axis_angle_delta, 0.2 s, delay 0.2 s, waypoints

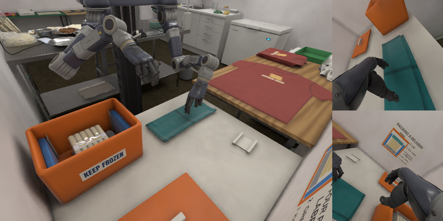R 539 -192 284, 29 6 -95, 94 19 30, 45, tips 15 17 125, 23 77 125, 6 77 125, -10 40 66, -21 39 60. L 556 58 74, -2 5 -100, -38 92 5, 90, tips 15 6 125, 24 -99 126, 6 -99 126, -10 -40 66, -22 -40 59. Base. Camera 1039 -481 597, -62 47 -62, 57 82 5

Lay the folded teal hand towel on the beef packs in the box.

right position: 0.0 0.1 -0.1; gripper: 4.6; thumb: 0.0 -0.1 0.0; index: 0.0 0.0 0.1; middle: 0.0 0.0 0.0; ring: 0.0 0.0 0.0; little: 0.0 0.0 0.0
left position: -1.1 -2.9 -1.0; rotation: -0.16 -0.04 -0.99 17.3; gripper: 9.0; thumb: 0.0 -0.1 0.0; index: 0.0 0.0 -0.1; middle: 0.0 0.0 0.0; ring: 0.0 0.0 0.0; little: 0.1 0.0 -0.1
base: 0.1 0.0 0.0
